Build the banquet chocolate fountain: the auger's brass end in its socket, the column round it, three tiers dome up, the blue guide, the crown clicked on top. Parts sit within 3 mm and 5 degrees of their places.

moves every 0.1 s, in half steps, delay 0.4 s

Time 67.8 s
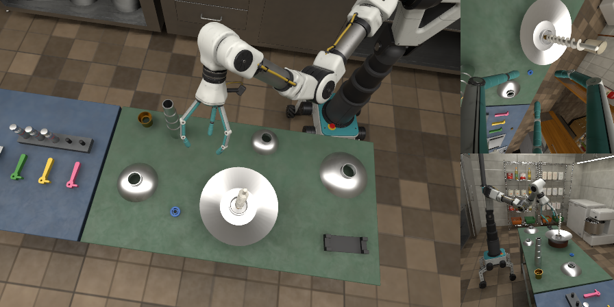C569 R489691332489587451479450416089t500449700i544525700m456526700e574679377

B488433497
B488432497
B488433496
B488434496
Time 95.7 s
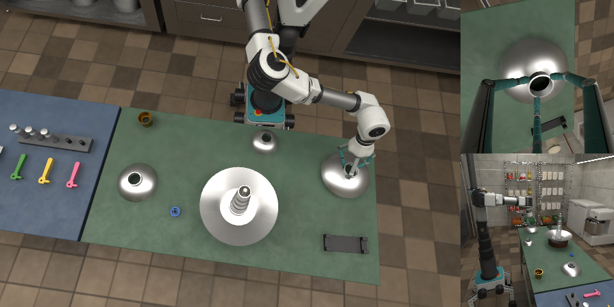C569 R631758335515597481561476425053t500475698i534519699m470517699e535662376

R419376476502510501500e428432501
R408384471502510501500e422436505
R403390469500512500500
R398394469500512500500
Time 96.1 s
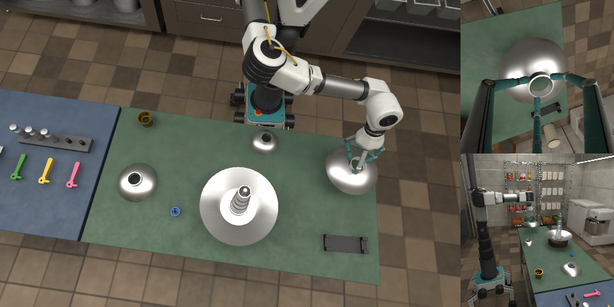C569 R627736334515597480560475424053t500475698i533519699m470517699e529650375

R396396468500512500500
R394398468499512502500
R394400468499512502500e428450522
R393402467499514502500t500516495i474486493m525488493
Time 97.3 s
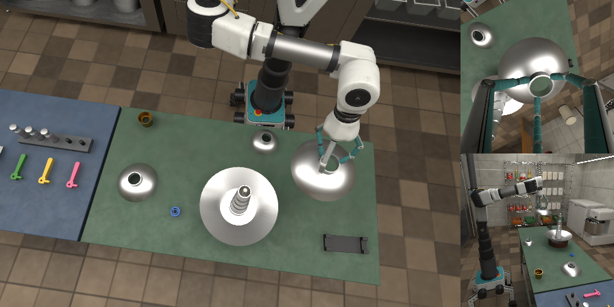C569 R581689318512597478545475414053t500475698i533519699m470518699e493626382

R371446460500514500500e454490527
R366458458500514500500t500515496i473487493m526489493e459498522
R364470457499514502500e461502521
R370490460499514502500e466510514
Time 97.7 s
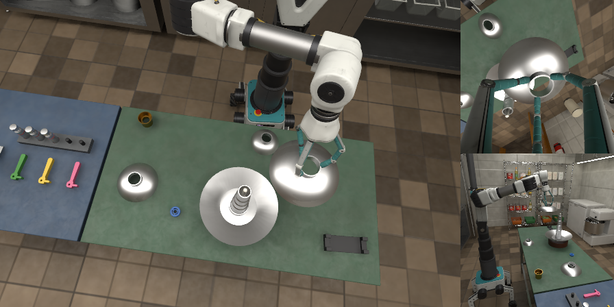C569 R559675310510597477537475410053t500475698i533519699m470518699e484621387

R383508463499512502500e469516511
R412524473499510502500e472522510
R444532484e478524506
R474524494e485520505
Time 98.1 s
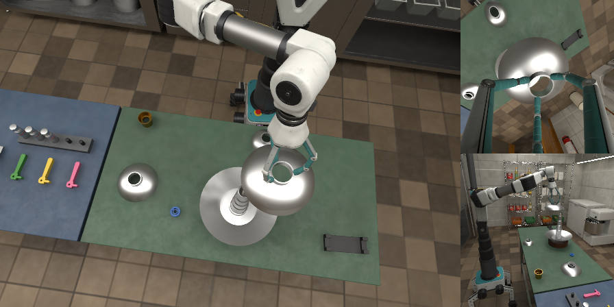C569 R538669303508597477530476408053t500475698i534519699m470518699e477620391

Re496508500
hold
hold
R503496503
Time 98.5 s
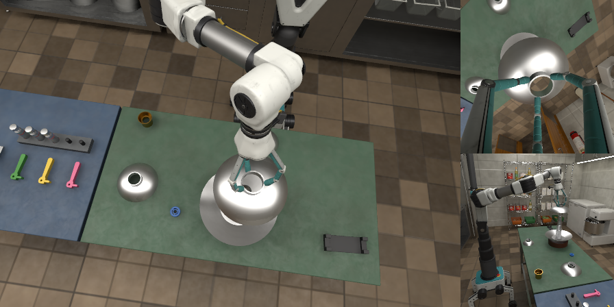C569 R521672298506597477525476406053t500475698i534519699m470518699e472623393

Rt501515496i473488493
hold
hold
R505494504
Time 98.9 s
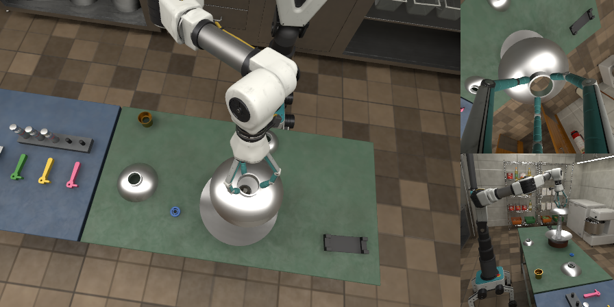C569 R520674297506597476525476406053t500475698i534520699m470518699e472623393

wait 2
R504514506
R502536505
R500570506
R500594506501500498500
R500612506e474552505
R501620507
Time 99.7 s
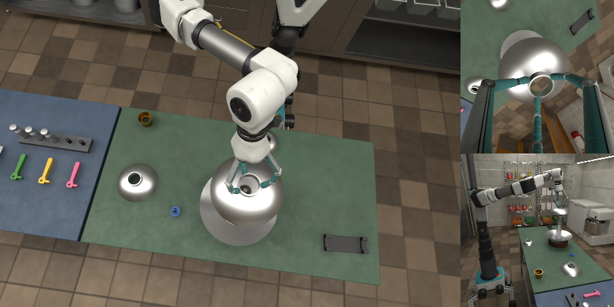C569 R520674297506597476525476406053t500475698i533520699m470518699e472623393

R501626507
R502626505
R503616503498500499500
R503600503e491546501
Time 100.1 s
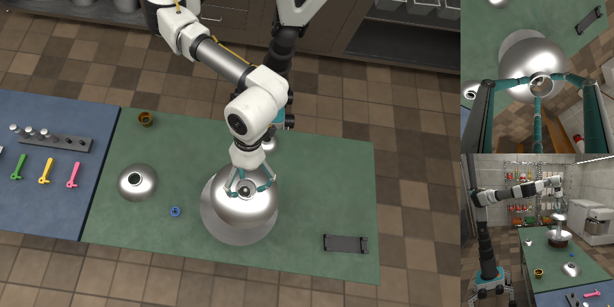C569 R520687298506597477525476406053t500475698i533520699m470518699e468630393

R500586504t501514496i473489493m525488492
R500576504
R503568503
R503562503t501514497i472487493
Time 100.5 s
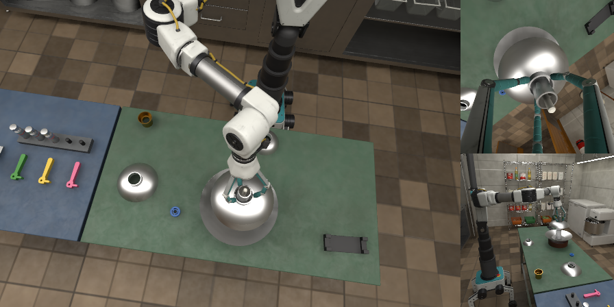C569 R520710298506597477525476406053t500475698i533520699m470518699e466639393

R503548503
R503536503
hold
R503508503
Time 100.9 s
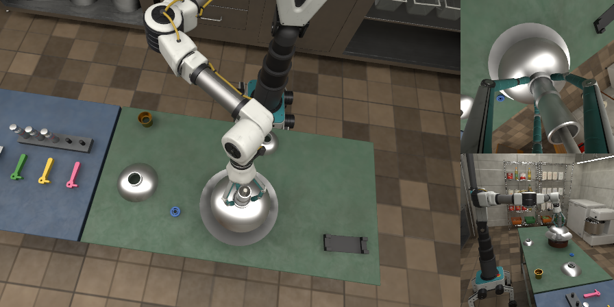C569 R520723298506597476524476406053t500475698i533520699m470518699e465645393

hold
hold
Rt500507498i486493497m513494497
Rt500499500i500500501m500500501
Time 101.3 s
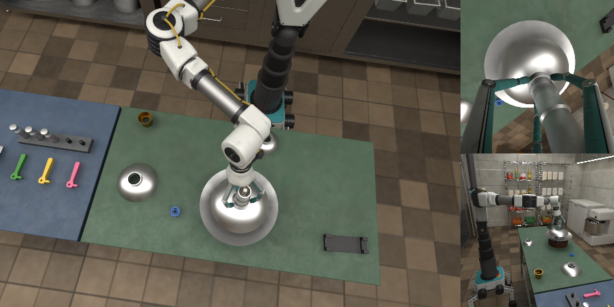C569 R520729298507597476524475406053t500475699i533520699m470517699e465649393

Ri501500500m499500500
Rt500499500i501501500m499501500
R502496501t500498500i501501499m499501499
Rt500497500i502501500m499501500
Rt500487500i507504500m494504500
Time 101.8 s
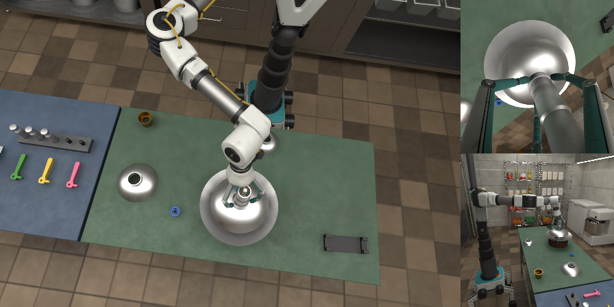C569 R520729298506597476524475406055t500474699i533521699m469518699e465649393

Rt500485500i508503500m493504500
Ri505501500m496503500
Ri500499500m500500501
R500490511t500498501i497499501
R496478526i496498500m501499500
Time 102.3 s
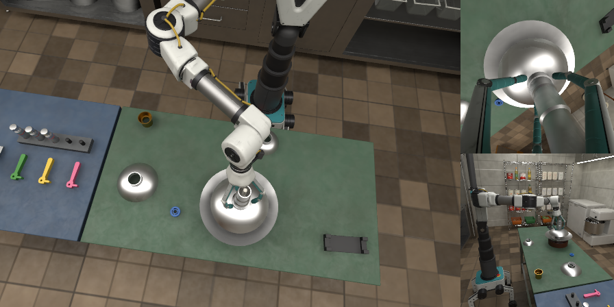C569 R520729298507597476524475406065t500468699i537523699m465520699e465649393

R489460547e461478532
R480444570
R459448580494506500500t500505500i496497500m504498500
R428468576486516498500
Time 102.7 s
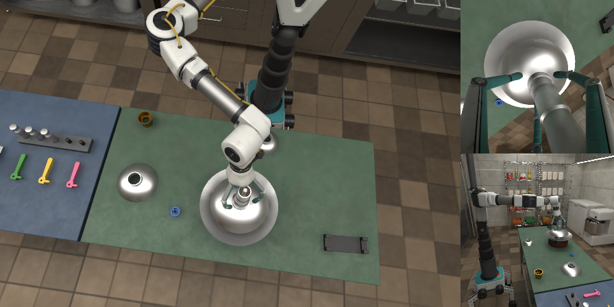C569 R520729299507597476524475406077t500456699i540524700m462522700e465649393

R399498562477524499500t500501500i499499500m501499500
R378524545473532498500t500506499i492496499m508495499
R367542534473534498500t500501500i498499500m501499500e419534609
R363550528477536497500t500506499i493496499m507496499e432532602
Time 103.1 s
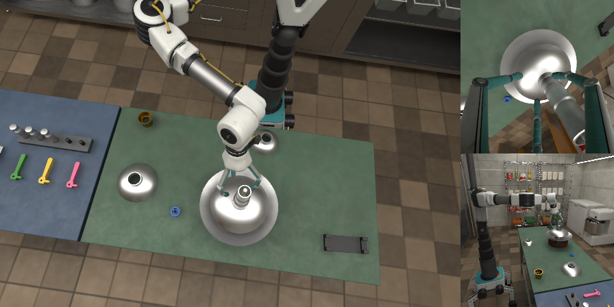C569 R517722307506597475524474406073t500457700i537522699m463521699e457645399

R361550523482536497500t500498500i503501500m497502500e444530594
R361550523486538497500e456526581
R360550520493538497500i504502501e466520568
R360550520499538497500e475516557
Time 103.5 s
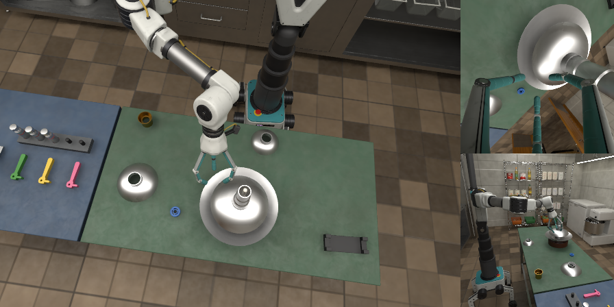C569 R496725314502592460507460409061t500462699i531518699m468518699e442649415

R361550519504536495500e483514543
R361548517509536495500e489508526
R359548516516538493500
R358548513520538493500
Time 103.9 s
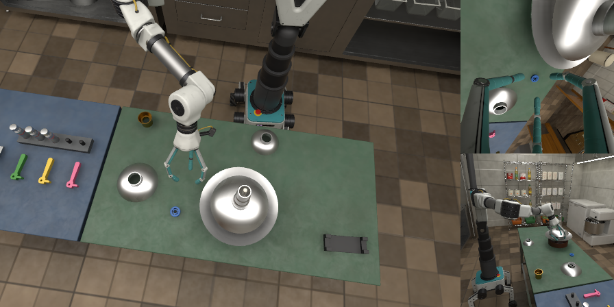C569 R473733317495589454488454412065t500461699i534519699m466519699e435653429

R359546512525538491500
R365544512528536490500
R383536511527530492500
R407528510525524493500e528504449
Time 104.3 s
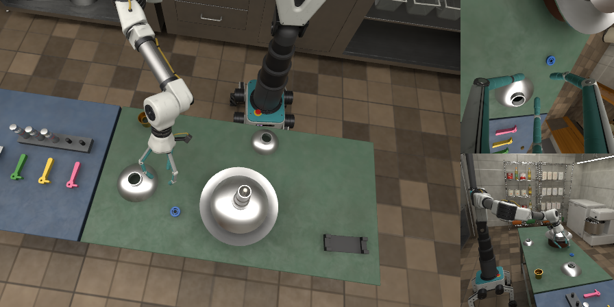C569 R450742320489591461469460414065t500461699i534519700m466519699e432654434

R439518507517516496500
R467508506510510497500
hold
hold
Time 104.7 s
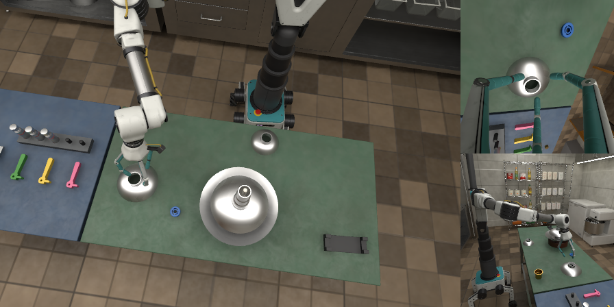C569 R429749322489597477451475417065t500461699i534519700m466519699e434655429

R501496503
hold
R502498501
R502510501499500502500
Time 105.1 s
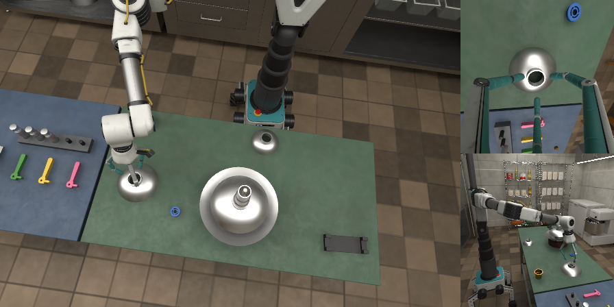C569 R423752323490598483446480418065t500461699i534519700m466519699e437656425

R500526500
R498542499
R494550498
R494548498
R496544498499500502500t500502501i497499500m502499501
R497530501t500504500i495498500m504498500
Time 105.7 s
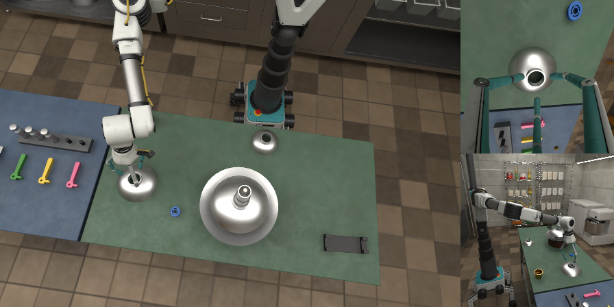C569 R422752323489598483446480418065t500461699i534519700m466519699e437656424

R501518503t500505500i495498500m504498500
Rt500505500i495497500m504498500
Rt500505500i496497500m504498500
Rt500505500i500499500m504498500
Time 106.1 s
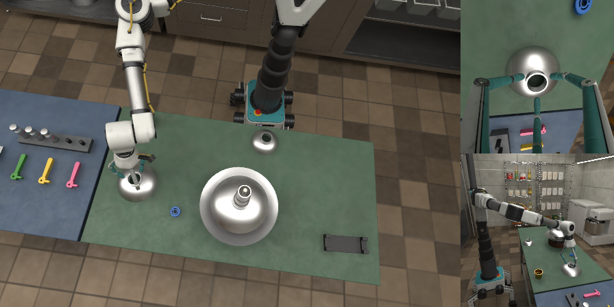C569 R421761322489598484446480418064t500462699i533519700m467519699e439660422

Rt500505500m504498500
Rm500499500
Rt500504499i491495498m506496498
Rt500512497i480489495m517489495
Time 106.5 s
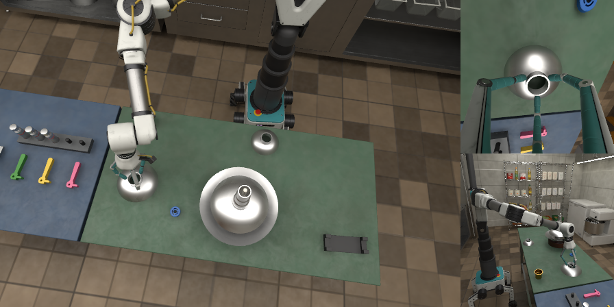C569 R421763322488598483446480418054t500466700i529517700m471517699e440661421

Rt500521494i471484490m527484491
Rt500522494i470483490m529484490
hold
Rt500520495
Rm528483490
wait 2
R501488503
R501474503
R501446503
R504416502i471484490e490468513
R511384500e488460513
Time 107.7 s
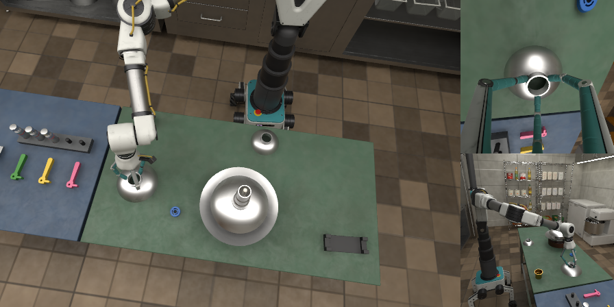C569 R421764322488598483446480418048t500470698i527516699m474516699e440661421

R518366499500498500500e489456515
R533356494e494456510
R547356491500496500500e498456499
R566362486500494500500e505458489
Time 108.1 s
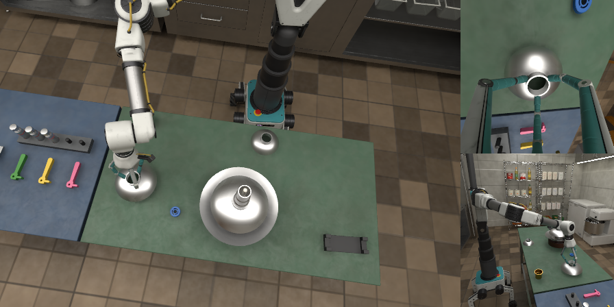C569 R421760322488598483446480418048t500470698i527516699m474515699e438659423

R581370481500492500500e509462482
R593378478500490500500e515462474
R600384476500490500500
R605386476501490498500i471485490m529484490
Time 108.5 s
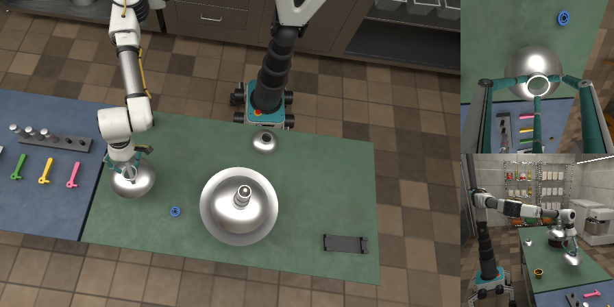C569 R424737321488598483447479418048t500470698i526516699m474515699e436651425

R605388476503490499500
R608390475502490501500
R610392474500488500500
R610394474500488500500e542456450
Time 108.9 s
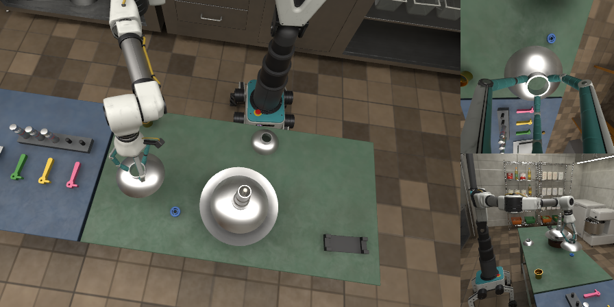C569 R438718317489598482451479416048t500470698i527516699m474515699e438645423

R612398474500488500500e546452450
R615402473500490500500
R619406473500490500500
R622410472500490500500
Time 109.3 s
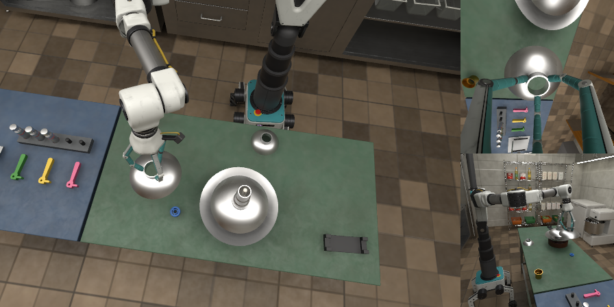C569 R454701313490598482456480413048t500470698i526516699m474515699e443639416

R624414471501488498500
R629422469501488498500e575462442
R634430468500488500500m530485490e582462443
R639446466500488500500e588466443
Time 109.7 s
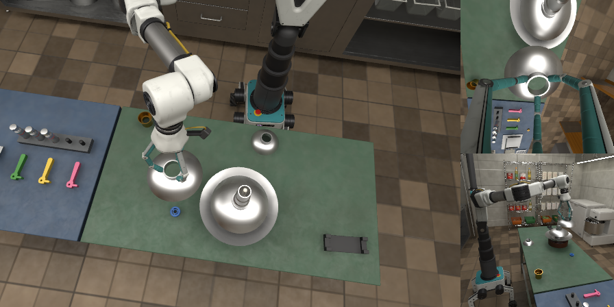C569 R472686308491598482461480410048t500470698i526516699m474515699e450631408

R641460467500488500500e589476446
R637484467498488499500e587484447
R624506471498490499500
R593524480498492499500
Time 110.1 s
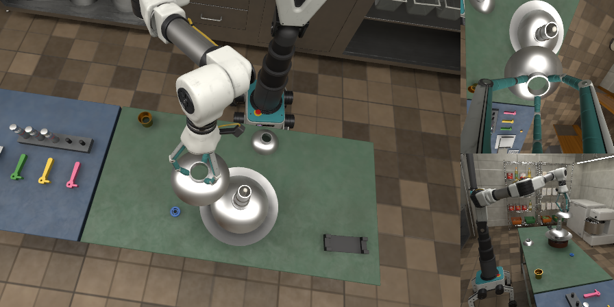C569 R489675304493598482466480408048t500471698i526516699m474515699e462625399

R561532488
R530524495
R513514501
hold
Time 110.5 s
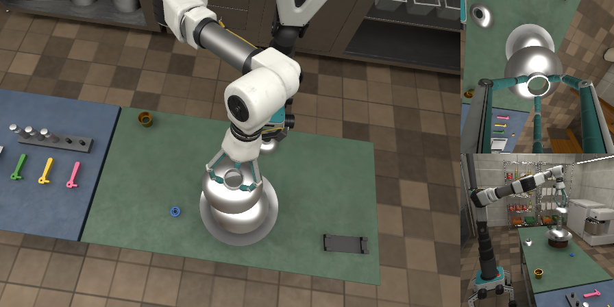C569 R513670298494598481473480406048t500471698i527516699m474516699e476621391

hold
hold
R503514503
R503534503
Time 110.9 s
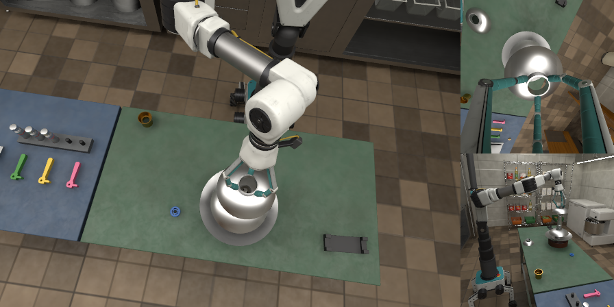C569 R521675296495598481474480405048t500471698i527516699m474516699e480623388

R502564505501500503500
R500586504
R500604506e485546494
R502612505e485550494
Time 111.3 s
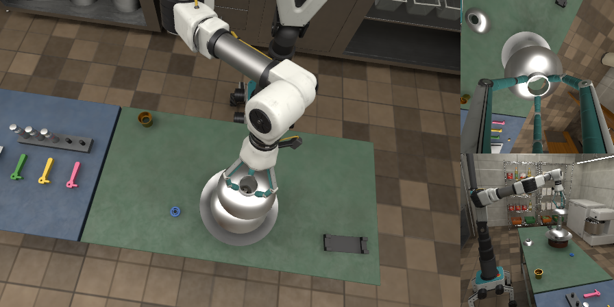C569 R521676296495598481475480405048t500471698i527516699m474516699e479624388

R502604505e486546497
R502592505t500519495i470485490m530484489
R502578505
R502572505500500500500
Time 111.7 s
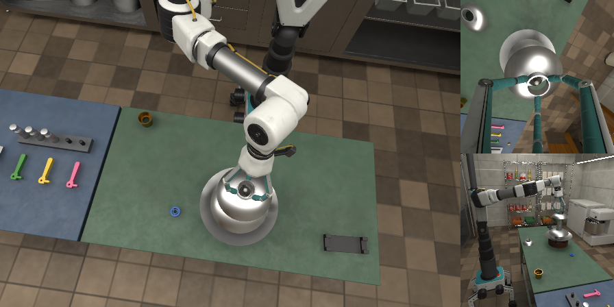C569 R521690296494598481475480405048t500471698i527516699m474516699e477629388

R503564503
R504556502
R503544503
R501532503
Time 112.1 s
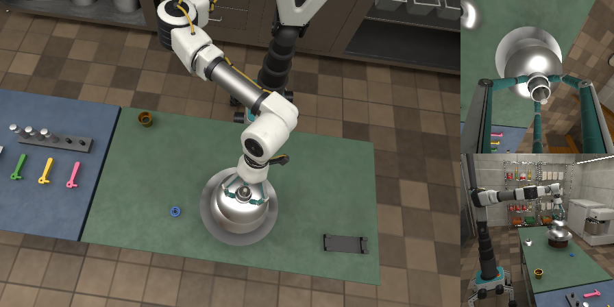C569 R521706296494598481475480405048t500471698i526517699m474516699e475636388

R503518503
hold
hold
hold
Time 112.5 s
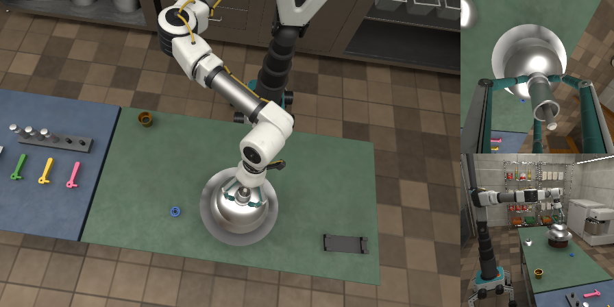C569 R521715296494598481475481405048t500471698i526517699m474516699e475641387

Rt500509498i484492496m516492496
Rt500499500i500500501m500500501
R501496503i501500500m499500500
Rt500499500i501501500m499501500
Rt500498500i501501499m499501499
Rt500497500i502501500m498501500
Rt500491501i507503500m493504500
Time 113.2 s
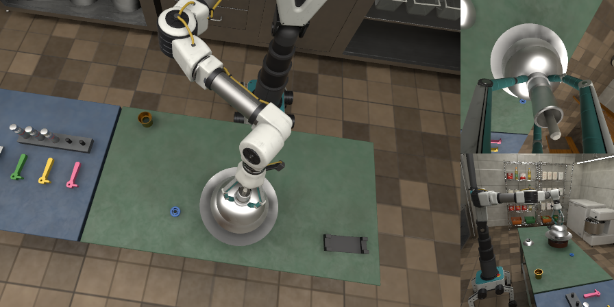C569 R521717296494598481475480405051t500469699i528517700m473517700e474643387

Rt500490501i508504500m491504500
hold
Ri503501500
R505492509t500499500
R510480523e491486505
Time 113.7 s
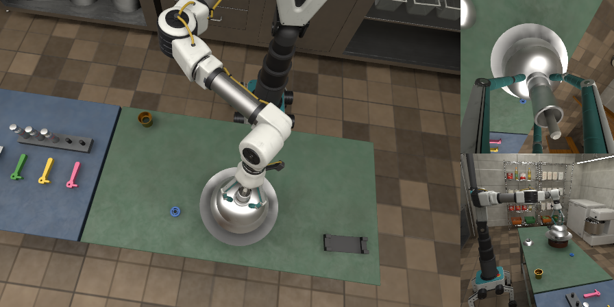C569 R521717296494598481475480405064t500462699i533520700m467520699e474643387

R517464544
R523446566
R530450586495496502500t500505500i496497500m504498500
R536470601484490502500
